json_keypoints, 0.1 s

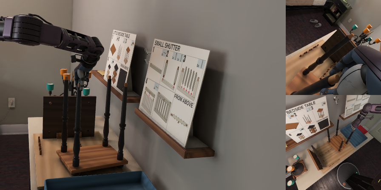R 492 -188 417, 0 0 -100, -20 98 0, 15, tips 13 20 105, 13 58 106, 5 36 62, -8 33 56, -18 33 50. Base. Camera 271 -1473 707, 36 91 -23, 93 -35 9
{"arm": {"points": [492.3, -187.7, 536.9, 495.8, -204.8, 416.9, 488.7, -170.4, 416.9], "thumb": [12.8, 19.6, 104.7], "index": [13.0, 58.3, 105.9], "middle": [5.3, 36.5, 62.4], "ring": [-8.3, 33.4, 55.8], "little": [-18.0, 32.6, 50.1]}, "base": [0.0, 0.0, 0.000]}

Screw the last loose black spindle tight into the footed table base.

{"arm": {"points": [491.8, -188.0, 537.1, 494.4, -200.3, 417.1, 488.8, -175.4, 417.1], "thumb": [12.8, 25.6, 104.7], "index": [13.0, 50.4, 105.9], "middle": [5.2, 36.5, 63.1], "little": [-17.7, 32.3, 49.6]}}
